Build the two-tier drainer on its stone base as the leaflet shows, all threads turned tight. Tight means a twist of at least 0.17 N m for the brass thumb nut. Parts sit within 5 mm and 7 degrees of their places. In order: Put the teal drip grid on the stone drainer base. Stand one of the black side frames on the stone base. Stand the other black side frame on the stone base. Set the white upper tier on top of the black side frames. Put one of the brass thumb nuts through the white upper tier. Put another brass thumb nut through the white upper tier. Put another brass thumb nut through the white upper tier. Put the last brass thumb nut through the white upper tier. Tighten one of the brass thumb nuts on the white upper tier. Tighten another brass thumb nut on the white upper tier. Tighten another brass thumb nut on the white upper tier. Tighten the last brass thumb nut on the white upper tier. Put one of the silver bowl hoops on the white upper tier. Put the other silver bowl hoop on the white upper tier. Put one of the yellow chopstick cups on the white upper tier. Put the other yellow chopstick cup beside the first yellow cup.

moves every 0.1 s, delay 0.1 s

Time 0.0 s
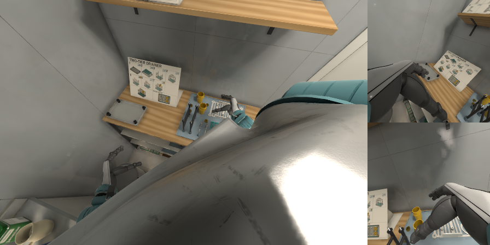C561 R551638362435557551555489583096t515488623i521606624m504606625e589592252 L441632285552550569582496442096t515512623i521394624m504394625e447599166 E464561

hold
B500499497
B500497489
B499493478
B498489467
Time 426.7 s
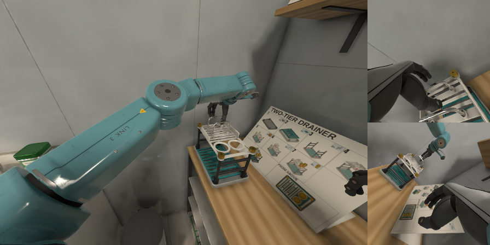C529 R598566285516594530486472595036t515521624i524572625m506572626e623533181 L541566385499600509542509410063t515492624i524415625m506414625e490524319 E534529

hold
hold
hold
hold
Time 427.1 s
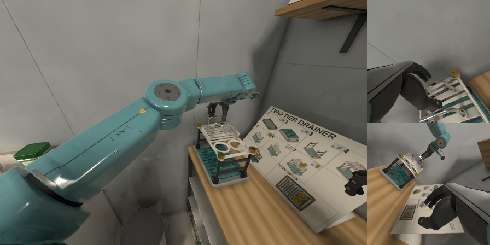C529 R598566285516594530486472595036t515521624i524572625m506572626e623533181 L541566385499600509542509410063t515492624i524414625m506414625e490524319 E534529

L500499499
L500497499
L502490500500501499500
L506482500501502499500e506491492
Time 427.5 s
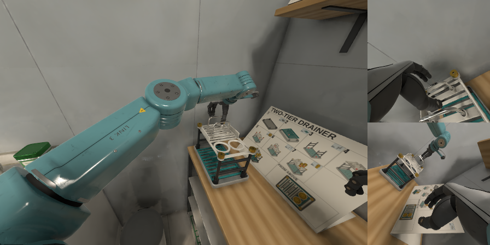C529 R598566285516594530486472595036t515521624i524572625m506572626e623533181 L541566385499600509542509410063t515492624i524414625m506414625e490524319 E534529

L518481498504507496500
L536485494508513492500
L547492485509518491500
L551495471508522493500
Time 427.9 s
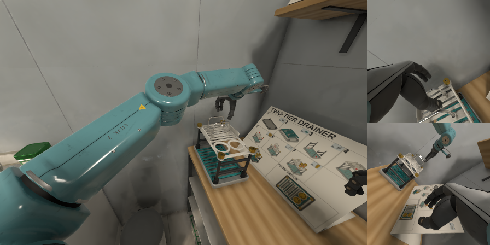C529 R598566285516594530486472595036t515521624i524572625m506572626e623533181 L552558384508598516530513406063t515492624i524414625m506414625e491520317 E534529

L544497459506523495500e491486501
L532498452504522497500e486482501
L518498458502517498500
L508500473500510499500
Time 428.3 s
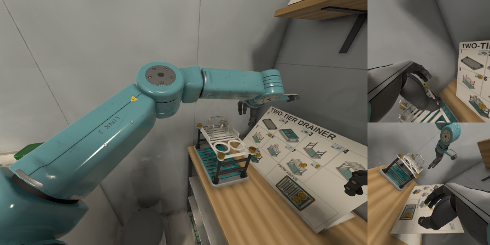C529 R598566285516594530486472595036t515521624i524572625m506572626e623533181 L569557366520596520500520402063t515492624i524414625m506414625e488515316 E534529

L503499488
hold
hold
hold
hold
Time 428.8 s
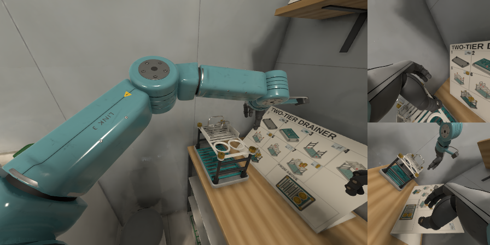C529 R598565285516594530486472595036t515521624i524572625m506572626e623533181 L570557361522596519495520402063t515492624i524414625m506414625e485512317 E534529

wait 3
B498497496
B494490485
B487480469
B480470454
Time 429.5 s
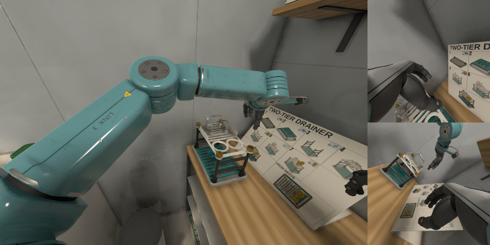C529 R598565285516594530486472595036t515521624i524572625m506572626e624533180 L570557361522596518495520402063t515492624i524414625m506414625e486512316 E534529

B475462442
B472458435
B470456432
B470457433
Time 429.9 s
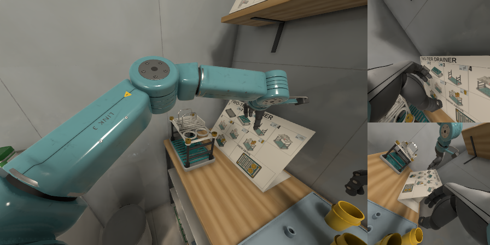C529 R598565285516594530486472595036t515521624i524572625m506572626e623533181 L570557361522596518495520402063t515492624i524414625m506414625e485512317 E534529

L499499499 B473461439
B478468449
B484476461
B490485476
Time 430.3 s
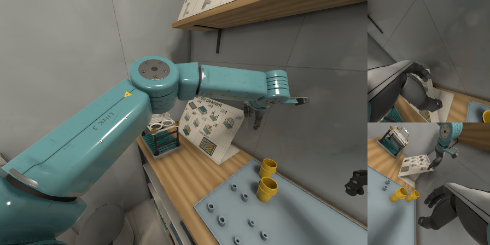C529 R598565285515594531486471595036t515521624i524572625m506572626e623533181 L570557361522596519495520402063t515492624i524414625m506414625e485512317 E534529

L499501502500501500500
hold
hold
hold
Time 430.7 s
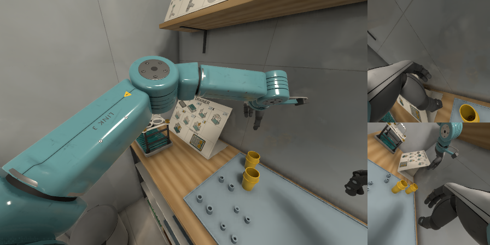C529 R598565285515594531486472595036t515521624i524572625m506572626e623533181 L570557361522596519494520402063t515492624i524414625m506414625e485512317 E534529

hold
hold
hold
L500501496
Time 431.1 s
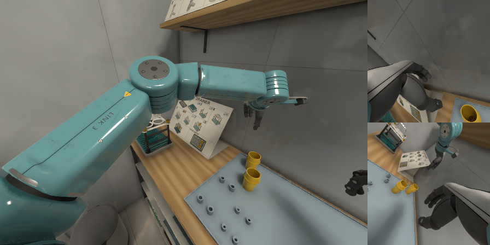C529 R598565285516594530486472595036t515521624i524572625m506572626e623533181 L570557361522596519494520402063t515492624i524414625m506414625e485512317 E534529

L499504490500501500500
L497512477499504500500
L495521464498506500500
L494533456498508500500e490499505
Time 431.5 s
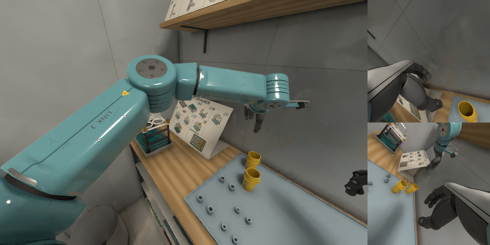C529 R598565285516594530486472595036t515521624i524572625m506572626e623533181 L570558358522596518493520402063t515492624i524414625m506414625e484512318 E534529

L494543457498509500500
L495551463497509501500
L495552470497508501500
L497545480498505500500e505519505
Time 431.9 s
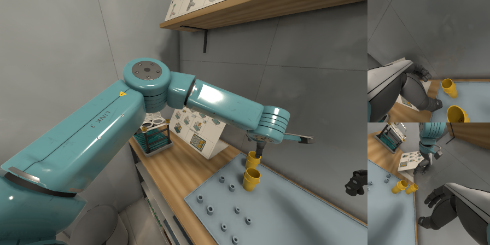C529 R598565285515594530486472595036t515521624i524572625m506572626e623533181 L568573341524596513481518403063t515492624i524414625m506414625e481514320 E534529

L499534489499503500500e504520505
L500520496e502518505
L499510500e500512504
L500502501e499505502
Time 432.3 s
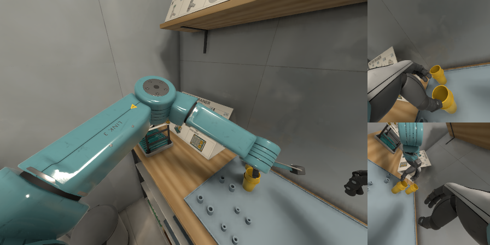C529 R598566285516594530486472595036t515521624i524572625m506572626e623533181 L567592333524597509475516405063t515492624i524414625m506414625e483523323 E534529

hold
L500500500
hold
hold
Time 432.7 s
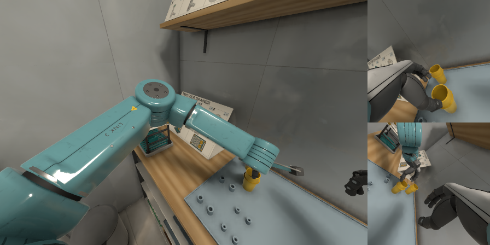C529 R598566285516594530486472595036t515521624i524572625m506572626e623533181 L567592333524597509475515405063t515492624i524414625m506414625e482524323 E534529

hold
hold
L500500501
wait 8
L501500499
L503500497500501500500
L505502495
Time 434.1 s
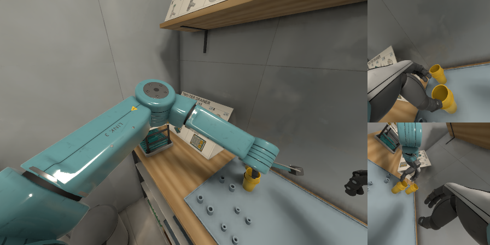C529 R598566285516594530486472595036t515521624i524572625m506572626e623533181 L567592333524597509475515405063t515492624i524414625m506414625e482524323 E534529

L506505495
L504508496
L502511499
L500514500
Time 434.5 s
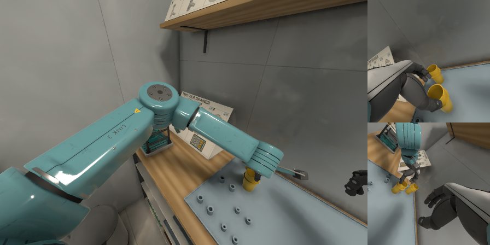C529 R598566285516594530486472595036t515521624i524572625m506572626e623533181 L569594331524597509474515405063t515492624i524414625m506414625e484526323 E534529

L500515500
L500512500
L500509500
hold
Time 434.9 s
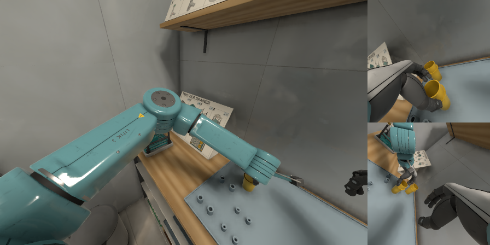C529 R598566285516594530486472595036t515521624i524572625m506572626e623533181 L569600331524597509474515405063t515492624i524414625m506414625e485530323 E534529

hold
hold
Lt500493500i500506500m500505500
hold
Lm500505500
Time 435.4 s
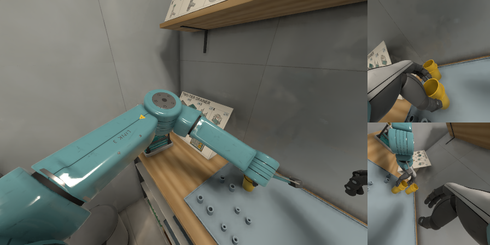C529 R598566285516594530486472595036t515521624i524572625m506572626e623533181 L569601331524597509474515405061t515491624i524415625m506415625e486530323 E534529

Lt500496500i500505500m500505500
Lt500496500i500505500m500505500
Li500505500m500505500
Lt500501500i500499500m500505500
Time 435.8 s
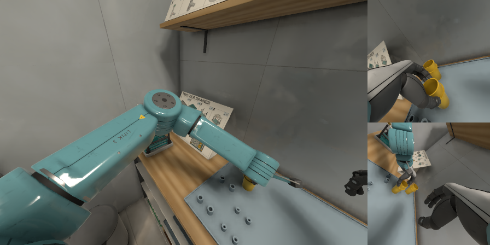C529 R598566285516594530486472595036t515521624i524572625m506572626e623533181 L569601331524597509474515405048t515485624i524422625m506421625e486530323 E534529

Lt500499500i500500501m500501500
Lt500495500i500502500m500501500
Lt500490499i500505500m500502499
Lt500489499i500505499m500504499
hold
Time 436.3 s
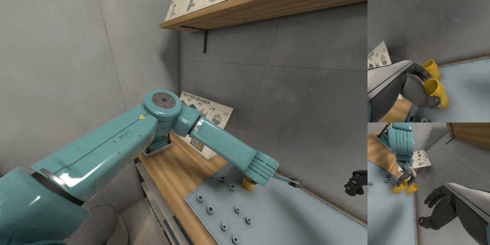C529 R598566285516594530486472595036t515521624i524572625m506572626e623533181 L569601331524597509474515405046t515484624i524423626m506423626e486530323 E534529

Lt501489499i499506499m500507499
hold
hold
hold
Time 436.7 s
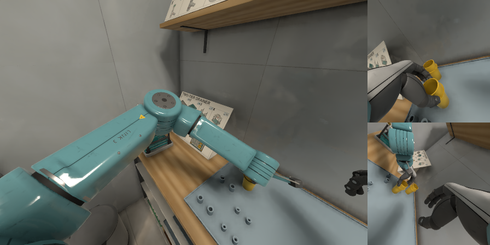C529 R598566285516594530486472595036t515521624i524572625m506572626e623533181 L569601331524597509474515405044t515483624i524424625m506424625e486530323 E534529

L500499500
L500495500e500494499
L498486501e497487499
L495476503500499500500
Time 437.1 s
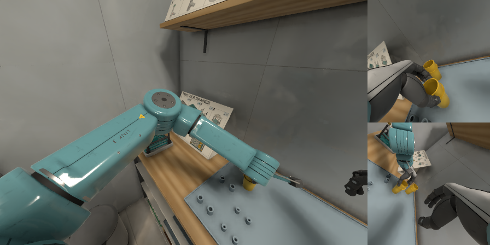C529 R598566285516594530486472595036t515521624i524572625m506572626e623533181 L569600331524597509474515405043t516483625i524425625m506424626e486529323 E534529

L484466511500496500500
L472460520500494500500
L461457529500491500500e459473509
L454458533500490500500e456474506
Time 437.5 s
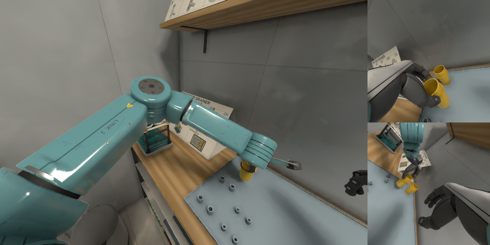C529 R598566285515594530486472595036t515521624i524572625m506572626e623533181 L562587336524597510478516404043t516483625i524425625m506424626e478521325 E534529

L449461535500490501500e451479505
L447465537500489501500e450486504
L446469538499489500500e451492502
L445471539500489500500e450493499
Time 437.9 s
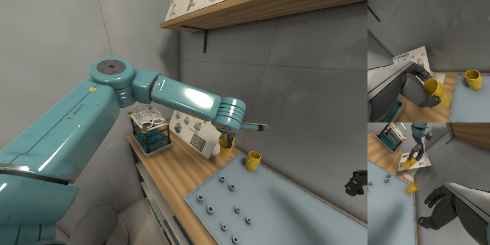C529 R598565285515594530486472595036t515521624i524572625m506572626e623533181 L541570351522597514493516401043t516483625i524425625m506424626e457512327 E534529

L443476540500489500500e454497497
L443478541500489500500e456502496
L442482541500489501500e460505495
L442484541500490501500e463507494
